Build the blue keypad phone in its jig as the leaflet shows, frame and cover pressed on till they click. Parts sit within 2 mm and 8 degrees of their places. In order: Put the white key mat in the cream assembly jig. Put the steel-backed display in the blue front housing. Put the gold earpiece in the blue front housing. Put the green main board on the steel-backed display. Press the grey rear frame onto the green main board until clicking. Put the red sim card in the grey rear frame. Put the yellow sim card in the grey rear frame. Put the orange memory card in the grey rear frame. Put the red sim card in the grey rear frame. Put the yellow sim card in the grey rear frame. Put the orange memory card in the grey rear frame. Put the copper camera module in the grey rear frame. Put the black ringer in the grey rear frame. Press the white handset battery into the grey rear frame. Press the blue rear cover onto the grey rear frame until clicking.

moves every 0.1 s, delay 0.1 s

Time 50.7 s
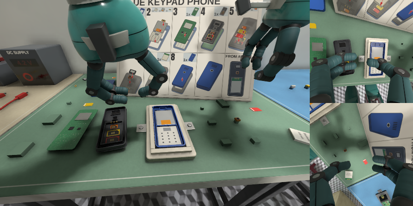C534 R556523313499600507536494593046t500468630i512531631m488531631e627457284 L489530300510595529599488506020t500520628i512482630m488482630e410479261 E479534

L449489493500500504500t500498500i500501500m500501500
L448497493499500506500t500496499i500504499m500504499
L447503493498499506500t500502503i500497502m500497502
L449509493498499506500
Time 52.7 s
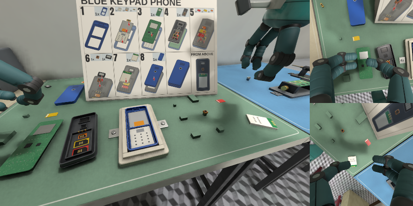C534 R554521311499600507536493593046t500468630i512531631m488531631e625456282 L438528291496595532600502507018t500518629i512483631m488483631e379471230 E479534

B501508425
B500507428
B500506433
B500506439
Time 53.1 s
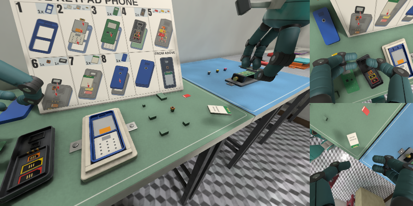C535 R559522310499600507539493592046t500468630i512531631m488531631e627457282 L442528292497595532600502505018t500518629i512483631m488483631e381472230 E479534

B500505448
B500504460
B500503472
B500502485
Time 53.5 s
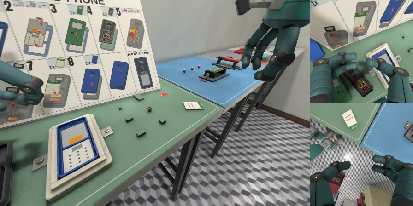C534 R557523309499600508538493592046t500468630i512531631m488531631e627457280 L441529290496595532600502506018t500518629i512483631m488483631e381473229 E479534

hold
hold
hold
hold
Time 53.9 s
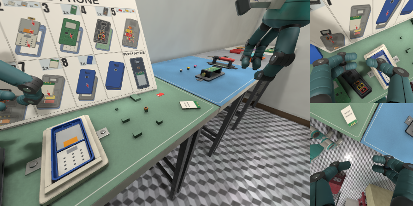C533 R555520312499600507535493593046t500468630i512531631m488531631e626454283 L439526290496595532600502508018t500518629i512483631m488483631e380470229 E479534

E502500
E518500
E547500
E580500
E604500
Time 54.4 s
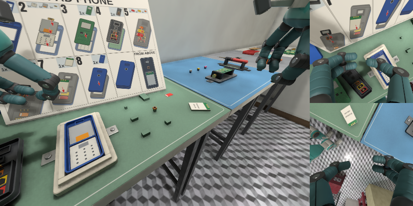C534 R558522308500600507543493590046t500468630i512531631m488531631e626457274 L440529296498595532600502500018t500518629i512483631m488483631e377472240 E486534

E611500
E599500
E570500
hold
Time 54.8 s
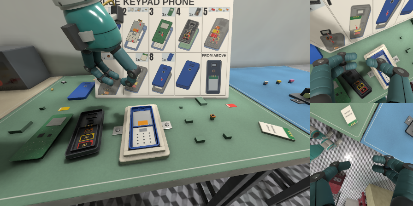C534 R590522273503600507578493563046t500468630i512531631m488531631e637457213 L479528313512595530590502457018t500518629i512483631m488483631e397472290 E512534

hold
hold
hold
hold
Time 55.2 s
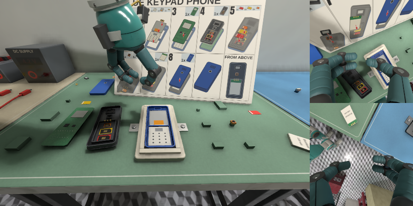C534 R600521261504600506585493552046t500468630i512531631m488531631e639455195 L496527315516595528584502445018t500518629i512483631m488483631e412471303 E517534

hold
L498500501
L490498505500501501500
L480495510499502502500
L469492517501503504500
L460491522503504505500
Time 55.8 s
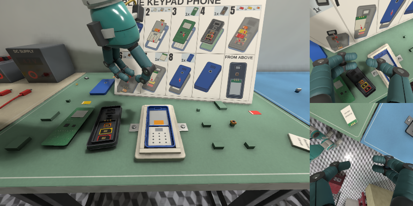C534 R600521261504600507585493552046t500468630i512531631m488531631e639455195 L491526318515595527583503444018t500518629i512483631m488483631e408469301 E517534

L456493523503504506500
L454497524503504506500
L454500524503505506500
L454504524503505507500
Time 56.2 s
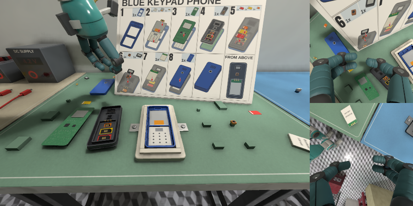C534 R600521261504600507585493552046t500468630i512531631m488531631e639455195 L472523328509595531579512439018t500518629i512483631m488483631e395462293 E517534

L455508525502504506500
L455512524501504506500
L455516523499505506500e488494487
L458518523496505505500
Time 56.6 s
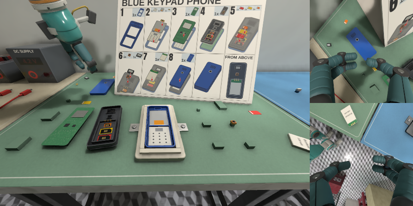C534 R600521261504600507585493552046t500468630i512531631m488531631e639455195 L452526338502594533572521434018t500518629i512483631m488483631e385459285 E517534

L462519522491504503500
L465519520486504502500
L471518517484504501500
L478514514484504500500
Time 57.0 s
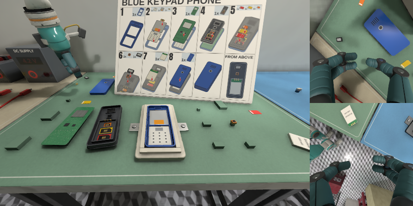C534 R600520261504600507585493552046t500468630i512531631m488531631e639455195 L434534348499598520567516427018t500518629i512483631m488483631e384460284 E517534

L485510510488503500500
L491506506492501500500
L495502503496500500500
hold
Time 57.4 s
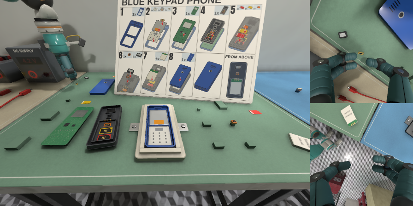C534 R600520261504600506585493552046t500468630i512531631m488531631e639455195 L426539352500600501564501423018t500518629i512483631m488483631e389464289 E517534

L500500500
hold
hold
hold
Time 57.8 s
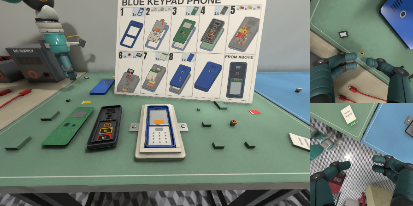C534 R600520261504600507585493552046t500468630i512531631m488531631e639455195 L426539352500600500564500423018t500518629i512483631m488483631e390465289 E517534

hold
L500507500
L500513500
L500515500
L500512500
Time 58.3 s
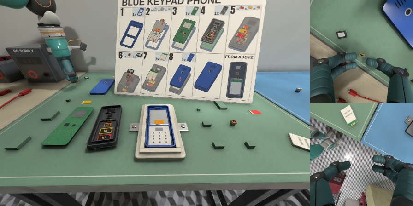C534 R600521261504600506585493552046t500468630i512531631m488531631e639455195 L426543352500600500564500423018t500518629i512483631m488483631e390466289 E517534

L500508499
hold
hold
hold
hold
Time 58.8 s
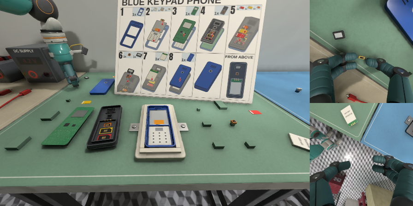C534 R600520261504600506585493552046t500468630i512531631m488531631e639455195 L426546352500600500564500423018t500518629i512483631m488483631e390467290 E517534

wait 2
Lt500494500i500505500m500505500
hold
Li500505500m500505500
Lt500499500i500502500m500502500
Lt500500499i500502499m500501499
